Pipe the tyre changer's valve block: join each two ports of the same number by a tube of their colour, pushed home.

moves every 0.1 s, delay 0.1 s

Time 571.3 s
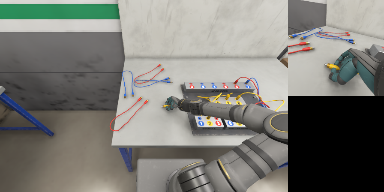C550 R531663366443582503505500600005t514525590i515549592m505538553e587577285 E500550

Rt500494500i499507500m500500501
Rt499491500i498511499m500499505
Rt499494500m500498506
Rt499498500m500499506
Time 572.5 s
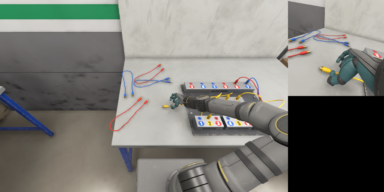C550 R537655366443582503505500600018t514518590i514561591m505536563e583570280 E500550

hold
hold
R493506502501497503500
R486514503501494506500
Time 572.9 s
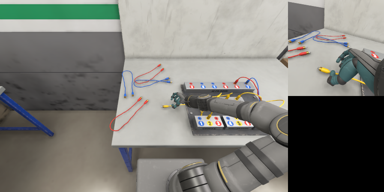C550 R538655366443582502505500600018t514518590i514561591m505536563e583570279 E500550

R482521504501492509500
R482525503500492509500
R486524502500494507500
R491522501500496504500
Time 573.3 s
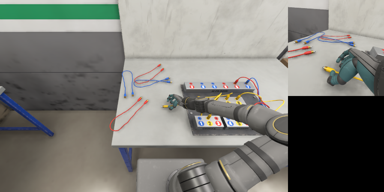C550 R532661367436577498497500600018t514518590i514561591m505536563e589580284 E500550

R496515500
hold
hold
Rt500503500i500497500
